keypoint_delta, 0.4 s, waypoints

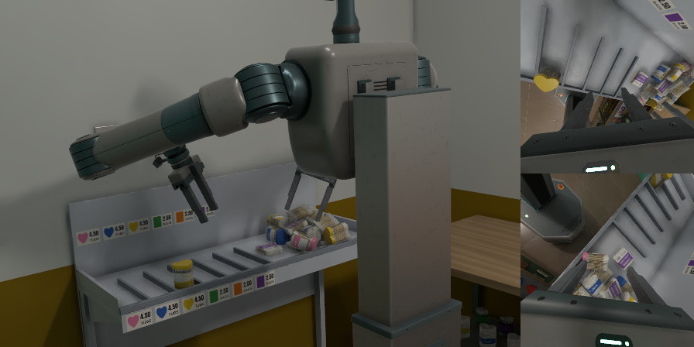R 112 497 1905, -39 91 -15, -87 -32 37, 96. L -180 443 1754, 38 92 11, 33 -25 91, 67. Base. Camera 630, -1 19 98, 100 5 0

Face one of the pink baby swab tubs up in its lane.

R528509501496499497494493487 L500500500500500500500500500 B500500500
